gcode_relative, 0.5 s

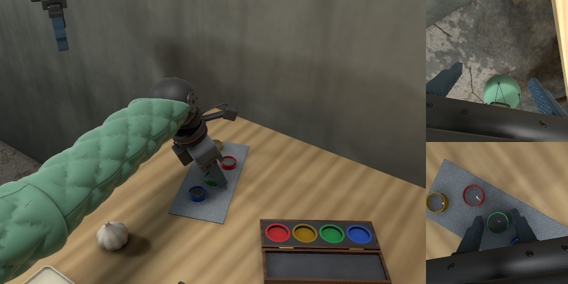R 1026 -51 23, 39 7 -92, 17 -98 0, 47. L 773 251 232, 0 0 -100, 0 -100 0, 110. Camera 814 -754 647, 23 77 -60, 96 -29 0

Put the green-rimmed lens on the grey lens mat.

T1 G91 G1 X-0.6 Y0.3 Z64.2
